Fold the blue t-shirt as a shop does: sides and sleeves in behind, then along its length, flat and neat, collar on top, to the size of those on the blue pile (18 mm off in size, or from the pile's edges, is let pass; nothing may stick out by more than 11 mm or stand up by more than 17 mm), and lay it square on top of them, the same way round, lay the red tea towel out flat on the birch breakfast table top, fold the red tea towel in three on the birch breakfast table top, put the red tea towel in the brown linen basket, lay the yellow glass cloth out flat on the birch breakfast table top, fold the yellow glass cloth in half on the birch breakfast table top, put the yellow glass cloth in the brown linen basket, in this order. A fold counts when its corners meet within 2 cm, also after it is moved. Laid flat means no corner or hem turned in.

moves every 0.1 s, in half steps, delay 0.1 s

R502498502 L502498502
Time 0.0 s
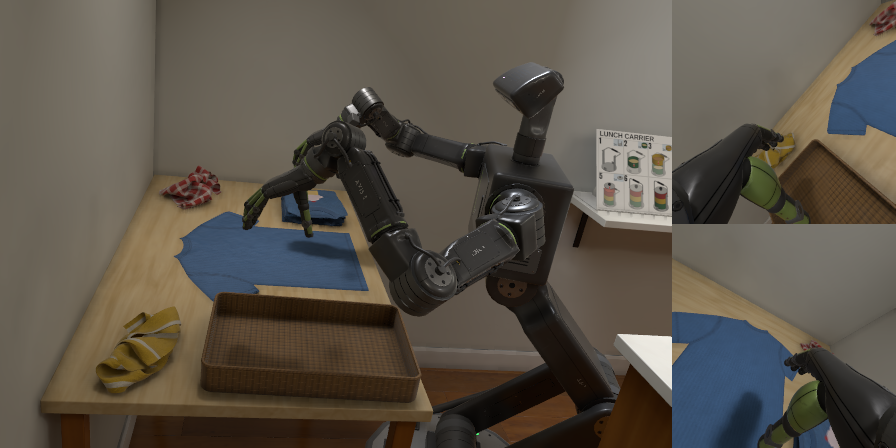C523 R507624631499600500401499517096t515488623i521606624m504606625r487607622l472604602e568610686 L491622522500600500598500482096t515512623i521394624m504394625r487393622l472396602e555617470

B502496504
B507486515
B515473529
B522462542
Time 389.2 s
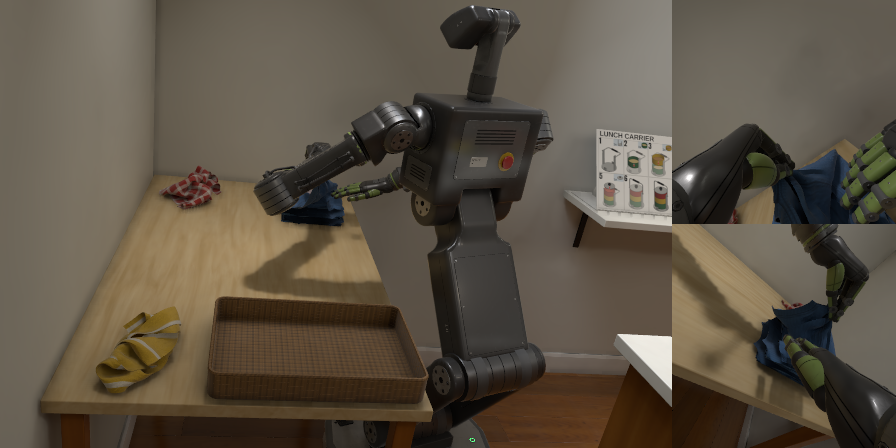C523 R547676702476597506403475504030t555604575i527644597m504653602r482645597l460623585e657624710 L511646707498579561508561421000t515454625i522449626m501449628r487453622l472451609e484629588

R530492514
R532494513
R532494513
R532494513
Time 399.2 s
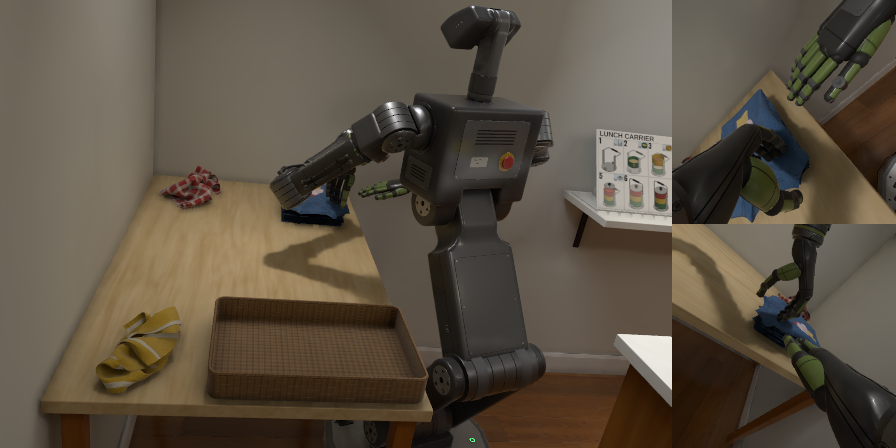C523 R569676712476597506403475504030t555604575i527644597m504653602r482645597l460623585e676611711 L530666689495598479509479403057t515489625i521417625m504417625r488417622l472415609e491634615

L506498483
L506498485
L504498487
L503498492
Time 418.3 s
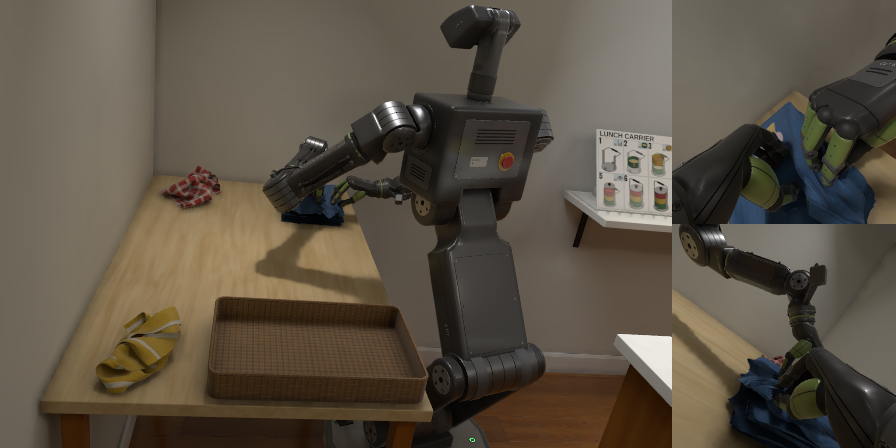C523 R525669698430571492430429492000t515538625i521553626m501551627r487547622l472549609e646629707 L512670706509599507498507400037t515479624i521428626m504427625r488427622l472425610e488633605

L494502499
L490500497
L488498498
L488500498
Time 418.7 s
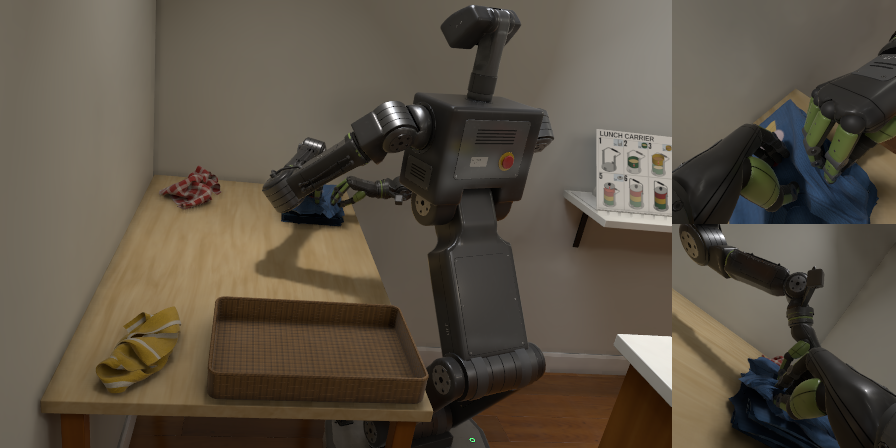C523 R525670698430571492430429492000t515538625i521553626m501551627r487547622l472549609e646629707 L510671706509599507498507400037t516479624i521428626m504427625r488427622l472425610e488633605

L486498498t499500500
L485498496
L483498496
L484498498
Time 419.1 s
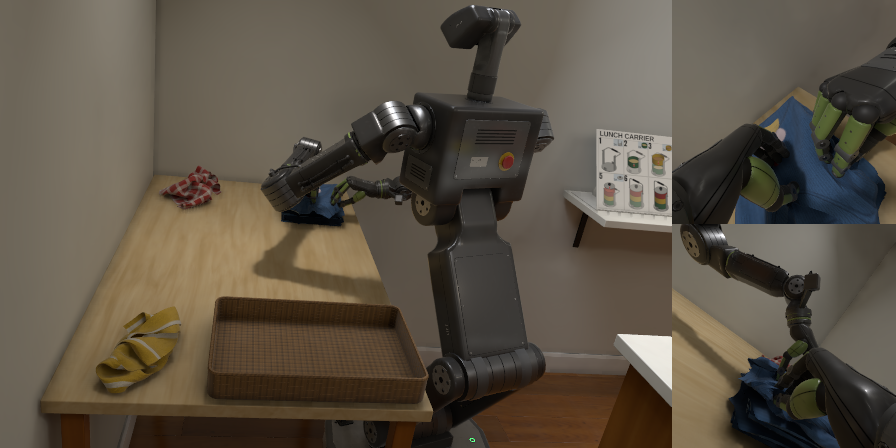C523 R525670698430571492430429492000t515538625i521553626m501551627r487547622l472549609e646629707 L507671706509599507498507400036t516479624i521428626m504427625r488427622l472425610e487632604

L486498498t499501501
L488500498
L490500497t498501501
L490498497t498501500
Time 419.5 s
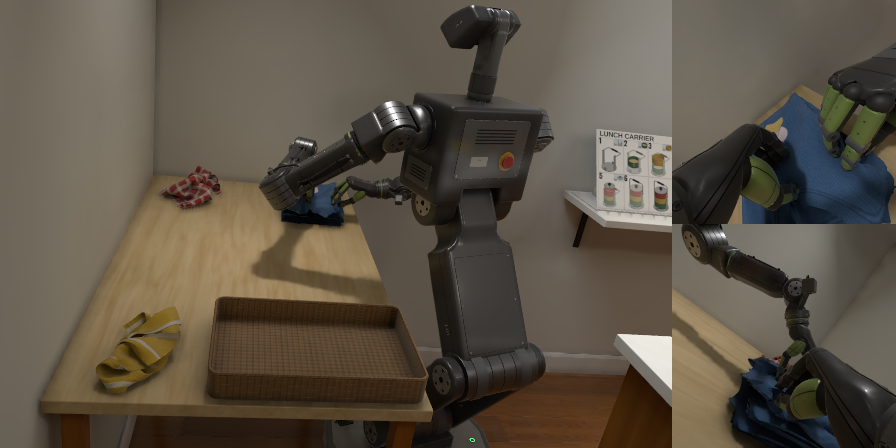C523 R525670698430571492430429492000t515538625i521553626m501551627r487547622l472549609e646629707 L504671706509599507498507400037t516479625i521428626m504427625r488427622l472425610e486631603

L490498497
L492500497
Lm501500500
Lt497501499
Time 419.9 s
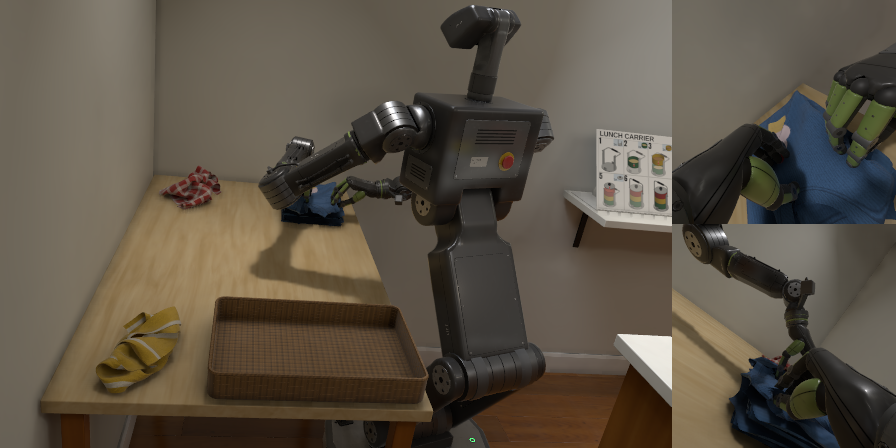C523 R524670698430571492430429492000t515538625i521553626m501551627r487548622l472549609e646629707 L502670705509599507499507400037t516479625i521428626m504427625r488427622l472425610e485630603

hold
hold
Lt498501500
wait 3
Lm499500501
Lt499501501
R502496500t504529487i499486493m503492495r500503500l499503500
R502490500t502510495i500499498m502503498r500507500l498512501
R500488500t500491499i500512500m501511499r500516500l499518501 Lt500501500m500500499
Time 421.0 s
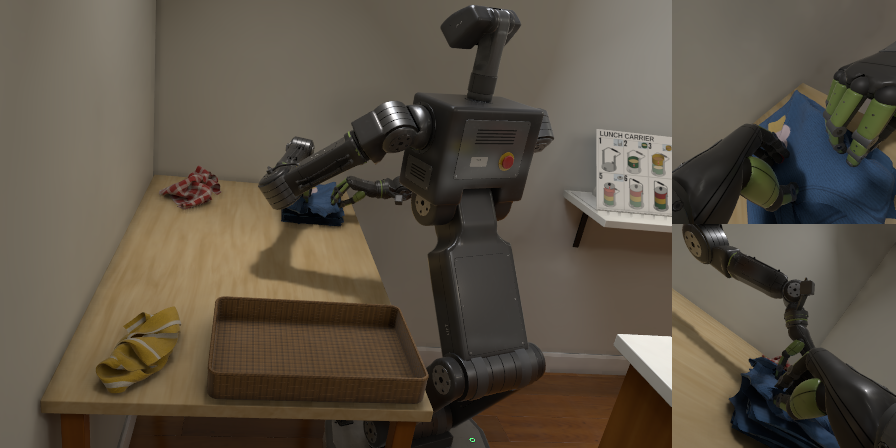C523 R525669698430571492430429492000t515538625i521553626m501551627r487548622l472549609e646629707 L502671705509599507499507400037t514479625i521428626m504427626r488427622l472425610e485630603

R498488498t500485499i499514500m501515499r500520501l501519500
R498490498t500483500i499515499m502516499r500514500
R498490498t500490501i500508500m502509500r500508500
R498490498t500497500m501503500
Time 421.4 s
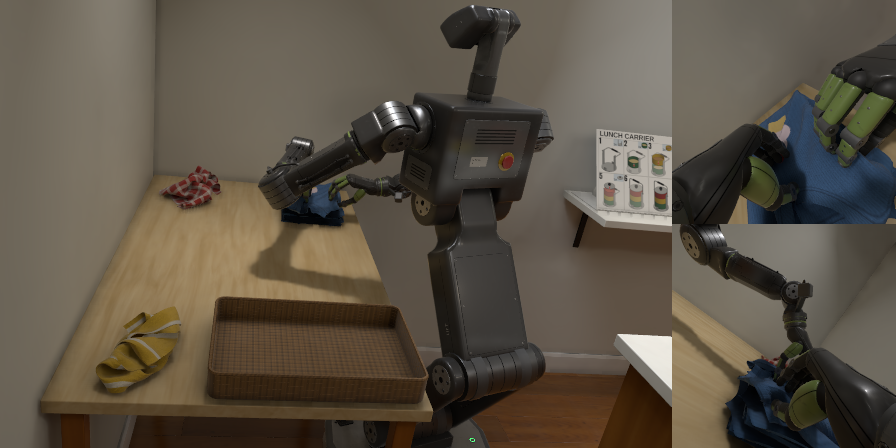C523 R524668698430571492430429492019t515530624i521564626m503563625r487565622l472568610e646629707 L502671705508599507498507400037t515479625i521428626m504427625r488427622l472425610e485630603

R498490498i500499500
R498490498i500499500 Lm500501500
R500490498
R504494499 Lt500502500
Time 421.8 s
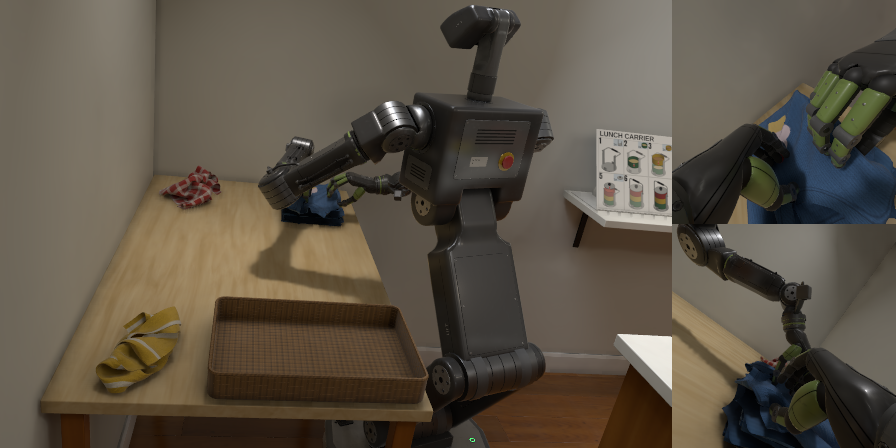C523 R523666698430571492430429492030t515524624i521569625m504569625r487570622l472571610e646628708 L502671705508599507498507400037t515479625i521428626m504427625r488427622l472425610e485630603

R510496501
R514496502
R518496501
R522498501
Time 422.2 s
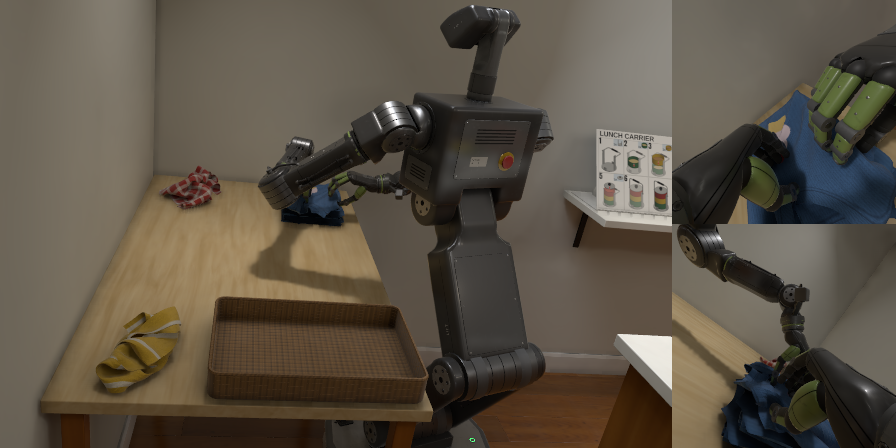C523 R525665698430571492430429492030t515525624i521569626m504569625r487570622l472571610e647628708 L502671705509599507498507400037t515479624i521428626m504428625r488427622l472425610e485630603

R529498502 Lm500500501
R531498502
R533498501
R535498503
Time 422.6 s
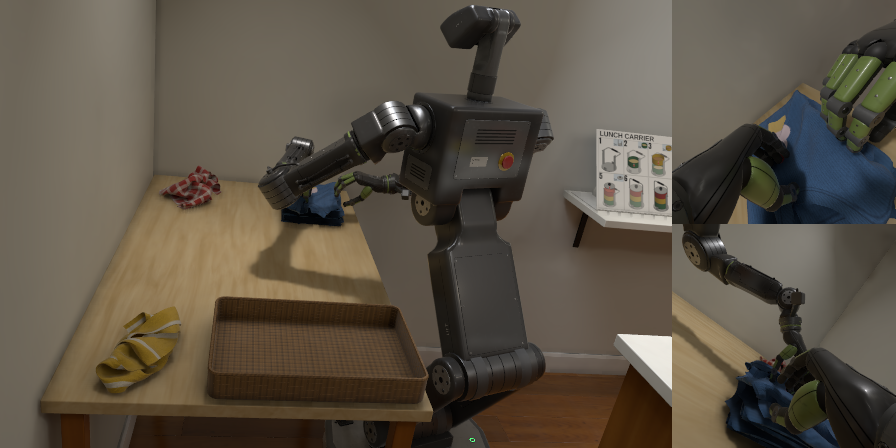C523 R529665699430571492430429492030t515525624i521569626m504569625r487570622l472571610e652627708 L502671705509599507498507400037t515479624i521428626m504428626r488427622l472425610e485630603

R535498503
R533498501
R529498502 Lt501501500m500500499
R527498502
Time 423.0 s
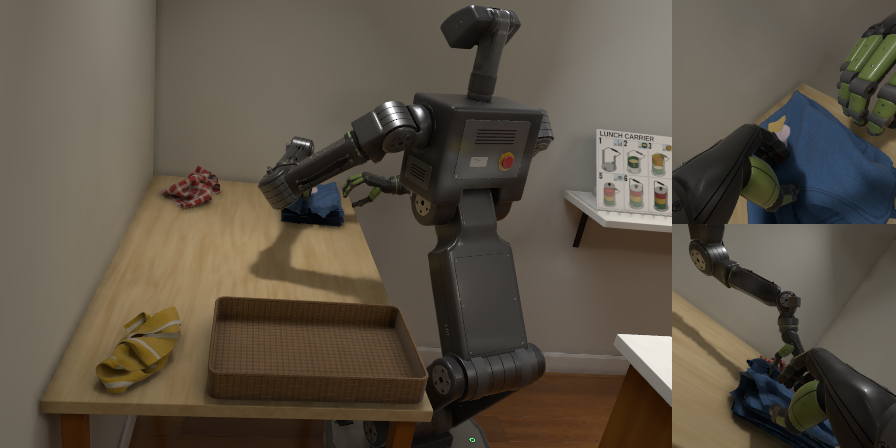C523 R537665699430571492430429492030t515525624i521569626m504569625r487570622l472571610e659625708 L502671705508599507498507400037t515479624i521428626m504428626r488427622l472425610e485630603

R522498501 Lm500499499
R516500502
R512498498 Lt500501500
R508498499
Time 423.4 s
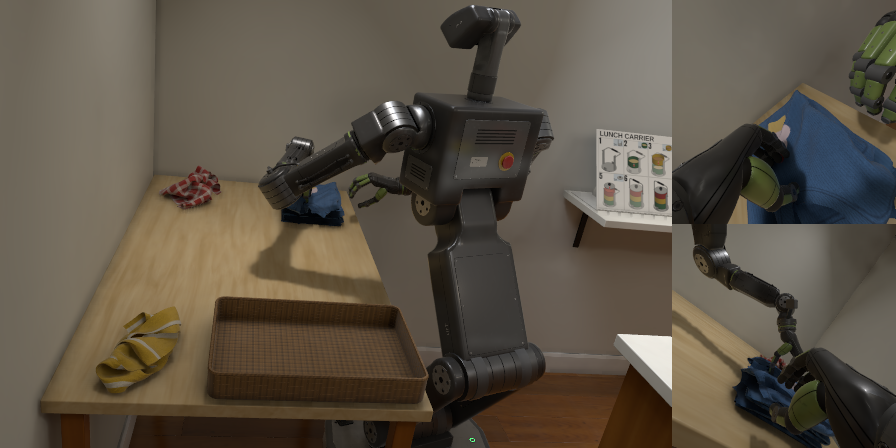C523 R541665700430571492430429492030t515525624i521569626m504569625r487570622l472571610e663624708 L502671705508599507498507400037t515479624i521428626m504427625r488427622l472425610e485630603

hold
hold
Lm501500501
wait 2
L502492498
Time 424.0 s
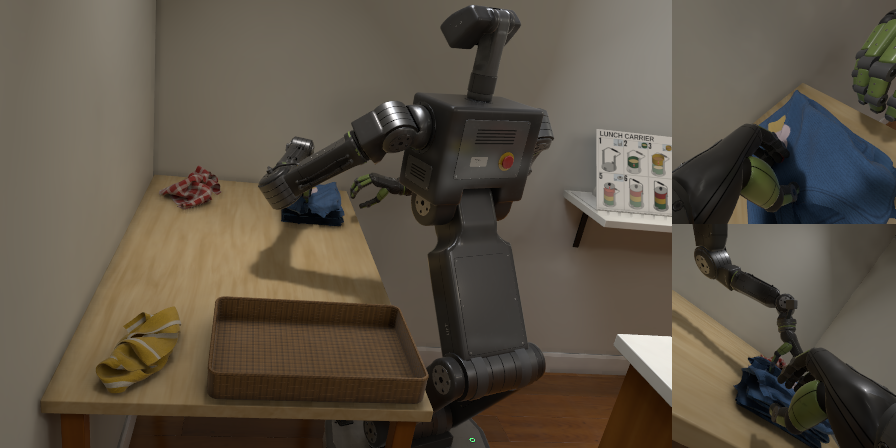C523 R542665700430571492430429492030t515525624i521569626m504569625r487570622l472571610e664624708 L502671705508599507498507400037t515479624i521428626m505427625r488427622l472425610e485630603

L502484498t500501501m499500500r500501500
L502472498
L502462498
L505460493t500499500
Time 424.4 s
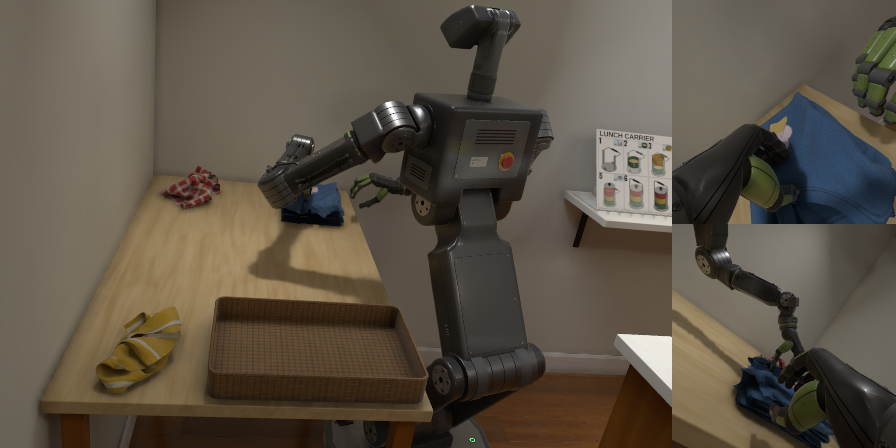C523 R542665700430571492430429492030t515525624i521569626m504569625r487570622l472571610e664624708 L502669705508599506498507400038t515480625i521428626m504427626r488427622l472425610e484630603

L508462487r500499500
L511468480
L511476478
L510484482
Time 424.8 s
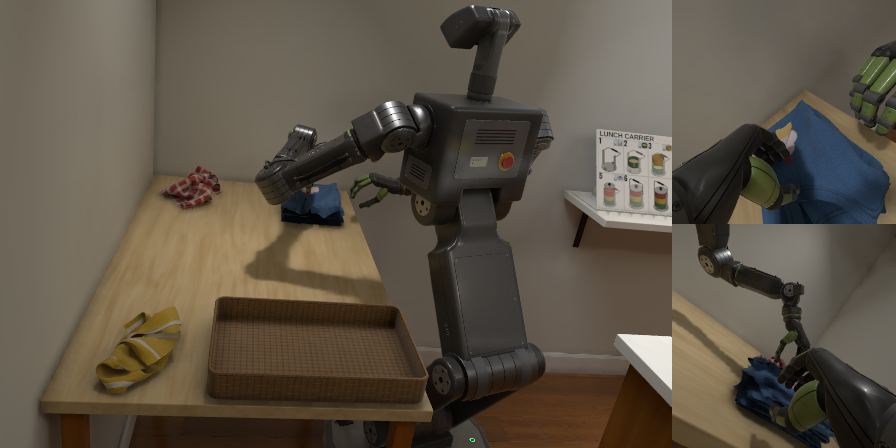C523 R542665700430571492430429492030t515525624i521569626m504569625r487570622l472571610e664624708 L503661703508599507498507400037t515479625i521428626m504427626r488427622l472425610e483627602

L506488487
R502498500 L505492491
hold
hold
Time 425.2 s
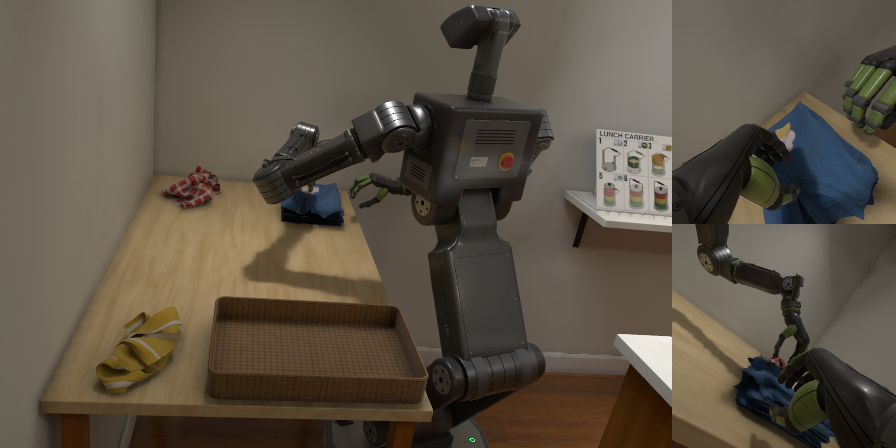C523 R542665700430571492430429492030t515525624i521569626m504569625r487570622l472571610e664624708 L504658700508599507499507400037t515479625i521428626m504427626r488427622l472425610e482626599

L505498493496500501500
L508498487492498503500
L511496480487496506500
L512498474483494507500
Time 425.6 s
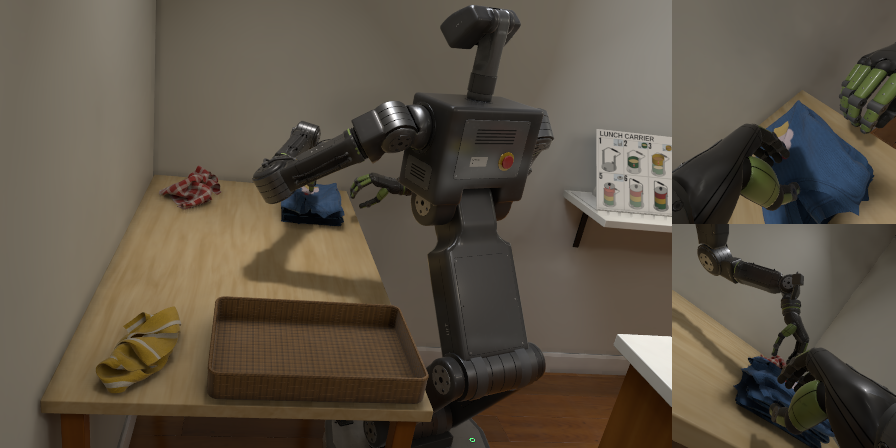C523 R542665700430571492430429492030t515525624i521569626m504569625r487570622l472571610e664624708 L505658699508600505499505400037t515479625i521428626m504427626r488427622l472425610e481626600

L516500471483494507500
L518500471483494507500
L520500471483494507500
L522504469483494507500
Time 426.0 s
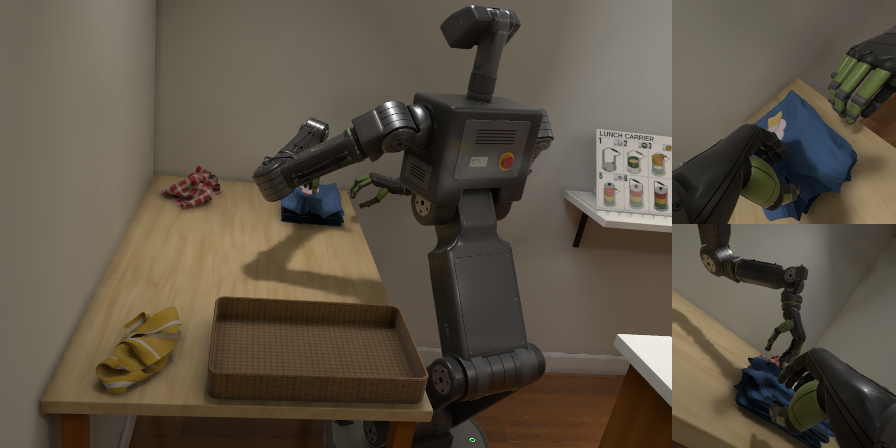C523 R542665700430571492430429492030t515525624i521569626m504569625r487570622l472571610e664624708 L507658692503600492504492400037t515479625i521428626m504427626r488427622l472425610e481625602

L527510464483494507500
L531514463485496506500
L528522472
L521526481
